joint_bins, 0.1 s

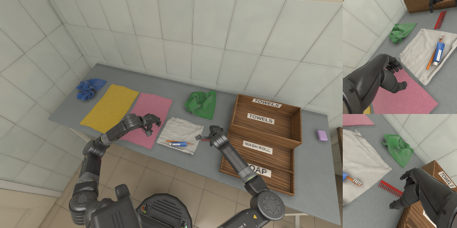R joints 95 45 -92 94 66 -59 42, 591 -189 74, 0 0 -100, 97 24 0, 56, tips 15 -2 125, 15 94 126, 6 43 74, -10 40 66, -21 39 59. L joints 63 37 -42 108 53 -89 27, 526 155 112, 0 0 -100, -92 38 0, 40, tips 14 -19 124, 21 -74 126, 4 -75 126, -12 -75 122, -28 -77 109. Torso joints 254. Base. Camera 140 -170 1010, 48 24 -84, 35 -94 -7

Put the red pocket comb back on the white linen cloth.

127 128 128 127 127 129 128 143 128 128 128 128 128 128 128 128 128 128 128 128 128 128 128 128 128 128 128 128 128 128 107 128 128 128 128 128 128 128 128 128 128 128 128 128 128 128 128 128 128 128
